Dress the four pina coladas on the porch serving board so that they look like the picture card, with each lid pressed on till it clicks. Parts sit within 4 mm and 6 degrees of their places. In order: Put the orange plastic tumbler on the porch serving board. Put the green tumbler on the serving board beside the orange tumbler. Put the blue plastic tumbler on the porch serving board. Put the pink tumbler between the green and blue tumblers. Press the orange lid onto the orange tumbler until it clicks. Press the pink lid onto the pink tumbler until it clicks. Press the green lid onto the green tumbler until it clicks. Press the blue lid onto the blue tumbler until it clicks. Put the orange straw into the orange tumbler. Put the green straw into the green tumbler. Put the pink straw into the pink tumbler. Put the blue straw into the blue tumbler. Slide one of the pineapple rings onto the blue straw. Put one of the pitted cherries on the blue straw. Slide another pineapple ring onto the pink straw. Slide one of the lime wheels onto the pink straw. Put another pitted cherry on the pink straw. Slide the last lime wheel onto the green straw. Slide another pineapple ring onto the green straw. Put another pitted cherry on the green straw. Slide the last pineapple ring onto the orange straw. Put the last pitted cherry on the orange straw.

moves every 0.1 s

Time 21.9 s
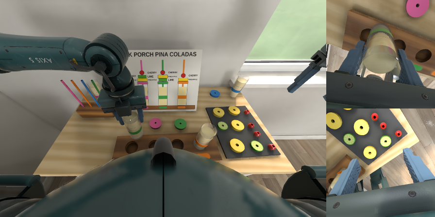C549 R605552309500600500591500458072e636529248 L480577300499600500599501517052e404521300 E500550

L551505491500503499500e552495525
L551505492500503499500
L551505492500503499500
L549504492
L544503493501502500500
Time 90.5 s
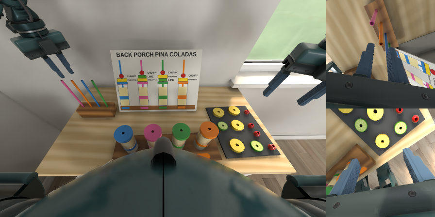C549 R589554307499600500591501458072e635530257 L412557341500600500557499582022e380523276 E500550

R550496507
R540497505
R527498504
R515499503
R506499501
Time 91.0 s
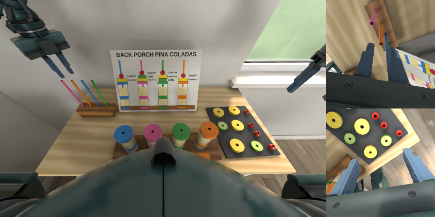C549 R604552309499600500591500458072e636531249 L412557341500600500557500582022e380523276 E500550

hold
hold
hold
L500505501
L500512501
L499522500
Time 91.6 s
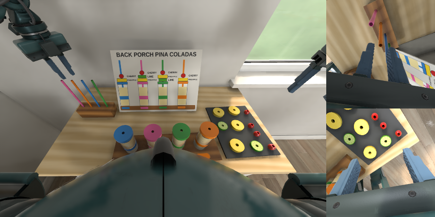C549 R605552309500600500591500458072e636531249 L412559341500600500557500582022e380524276 E500550

L500530500
L500532500
L500529500
L500521500
L500514500
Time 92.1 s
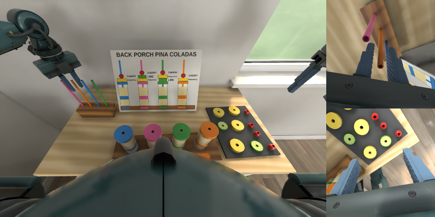C549 R605552309500600500591500458072e636531249 L412574341500600500557500582022e378529274 E500550

L500507500
hold
hold
hold
L500499500500500501478
hold
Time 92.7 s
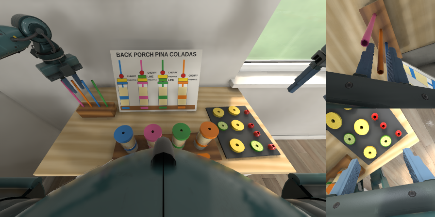C549 R605552309500600500591500458072e636531249 L412576341500600500557500582022e378530274 E500550

L500500500500500500500
hold
hold
hold
L500497500
L500490500
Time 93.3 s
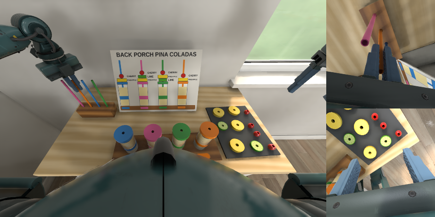C549 R605552309500600500591500458072e636531249 L412576341500600500557500582007e378530274 E500550

L500478500
L501465500500501500500
L504456497500503500500
L511454492500504500500e505481503
L521460484499504500500
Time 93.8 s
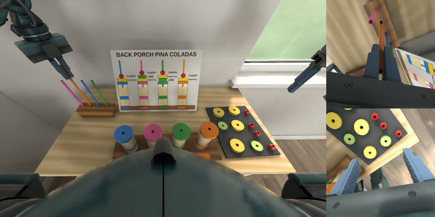C549 R605552309500600500591500458072e636531249 L414557340500600501560499580007e380524275 E500550

L532468476499506500500e504483500
L539478471500507500500e503484498
L542485468500507500500e503488500
L544490468499507500500e505490504
L546491469499507500500e509488508
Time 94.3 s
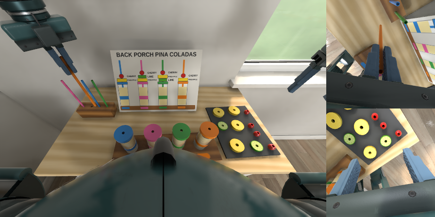C549 R605552309500600500591500458072e636531249 L434545324499600501569500572007e382516276 E500550

L547491471500507499500e513487512
L548490473500507499500e517485515
L549491474499507499500e522482518
L551491476499507499500
L552490478500507499500
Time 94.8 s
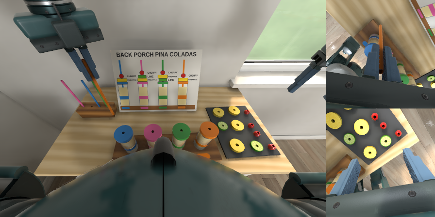C549 R605552309500600500591500458072e636531249 L460540310500600500578500563007e392507285 E500550

L552490480500507500500
L552490482500507500500e540478519
L553491484500507499500e543478516
L553491486500507499500e546481515
L554490488500507499500e549484513
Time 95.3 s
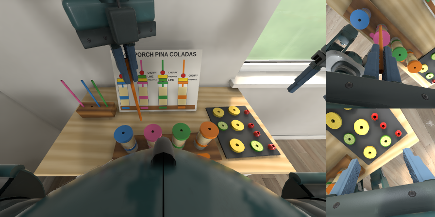C549 R605552309500600500591500458072e636531249 L488535300499600500585501552007e415496295 E500550

L555490490500507499500e551485510
L555490491500507499500e552487507
L554491493500507499500e553490504
L555491496500507499500e554493500
L555492497500508499500e555495497
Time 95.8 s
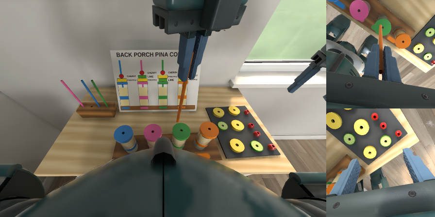C549 R605552309500600500591500458072e636531249 L517530296499600500591501541007e443489298 E500550

L555495498500508500500e555499494
L549503499500507500500e548504494
L540515500500507499500e537509497
L526520501500506499500
L512519501501504499500
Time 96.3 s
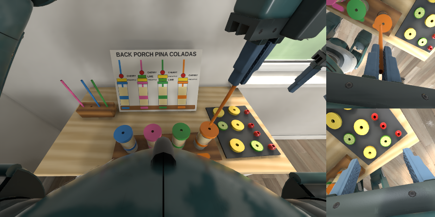C549 R605552309500600500591500458072e636531249 L541534295499600499596501528007e466492296 E500550

L503513501
L500506500500501500500
hold
hold
L500503501
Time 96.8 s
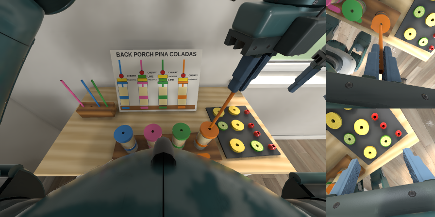C549 R605552309500600500591500458072e636531249 L541537295499600500597501526007e467493297 E500550

L500507501
L500509500
L500508500
L500508500
L500507500
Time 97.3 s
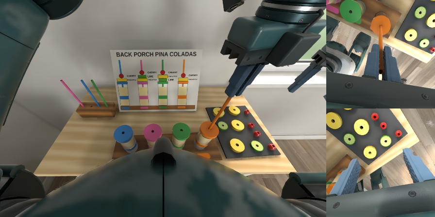C549 R605552309500600500591500458072e636531249 L541541295499600500596501526007e467495298 E500550

hold
L500501500
hold
hold
L500507500
L500516500
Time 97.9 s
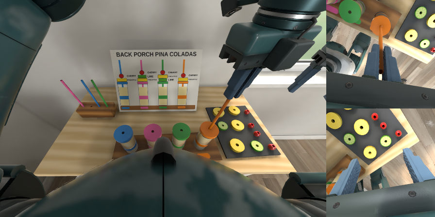C549 R605552309500600500591500458072e636531249 L542543295499600500596501526007e467495299 E500550

L500529500
L499539500
L500545500
L500544500
L500539500e502513506
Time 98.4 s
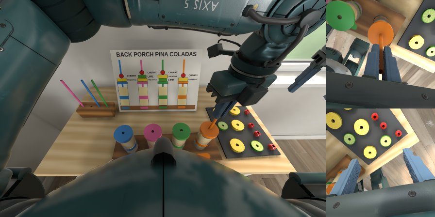C549 R605552309500600500591500458072e636531249 L541563295499600500597501526007e467504303 E500550

L500531500
L500521500
L499514500
L499507500
L500502500
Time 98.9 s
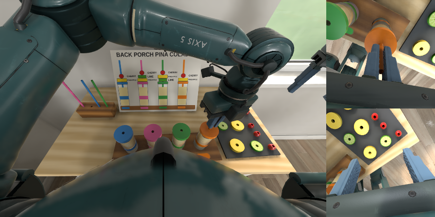C549 R605552309500600500591500458072e636531249 L541574295500600500597500526007e467508305 E500550

hold
hold
L500502500500500500515
hold
hold
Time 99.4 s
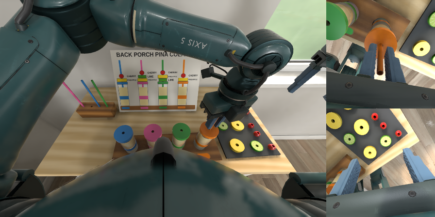C549 R605552309500600500591500458072e636531249 L541574295499600500596501526020e467508305 E500550

hold
L500495501
L500489501
L500477500500499500500
L500464500500498500500
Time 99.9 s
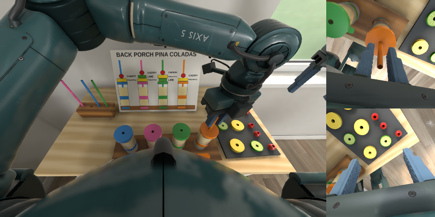C549 R605552309500600500591500458072e636531249 L541569295500600500596500527022e467506304 E500550

L494458502500497500500
L483460507500495500500
L470469513500493500500
L458481518500492500500
L450491521500491500500e450495503
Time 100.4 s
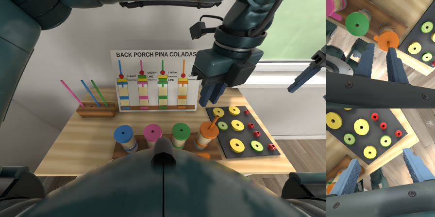C549 R605552309500600500591500458072e636531249 L529551300500600500593500536022e454498303 E500550

L447499522500491500500e448499501
L447503522500491501500e449503499
L447504522500491501500e451506497
L447504522500491501500e451508494
L447505522500491500500e453509491
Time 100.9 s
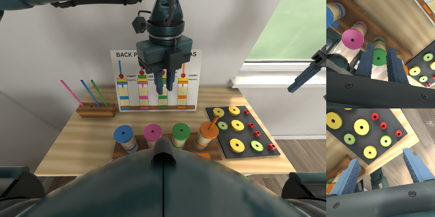C549 R605552309500600500591500458072e636531249 L501552312500600500586500552022e426500302 E500550

L448504522500490500500e455510488
L448504522499490501500e459509486
L447504522499491501500
L447504523500491501500
L447504522500491500500
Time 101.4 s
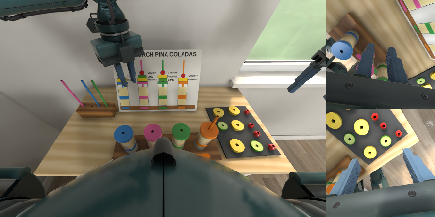C549 R605552309500600500591500458072e636531249 L473554324500600500575500566022e404506294 E500550

L448504522500491500500
L448504522500491501500
L448504522500491501500e478508483
L449504521500491501500e481507484
L453503519501492500500e485508487
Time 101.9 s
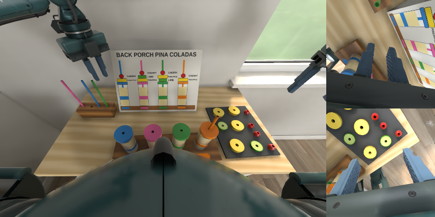C549 R605552309500600500591500458072e636531249 L444556336500600499563500578022e390513285 E500550

L462503516501493500500e489507490
L475502511500495501500e495503495
L487501506
hold
L499500500
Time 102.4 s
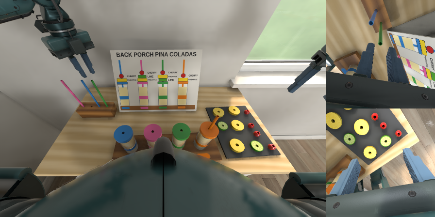C549 R605552309500600500591500458072e636531249 L432557341500600500557500582022e387514282 E500550

hold
hold
L500505500
L500512500
L500522500
L500530500
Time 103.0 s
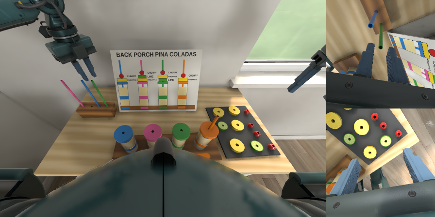C549 R605552309500600500591500458072e636531249 L432562341499600500557501582022e386516282 E500550

L499532500
L499528500
L500521500
L500514500
L500507499
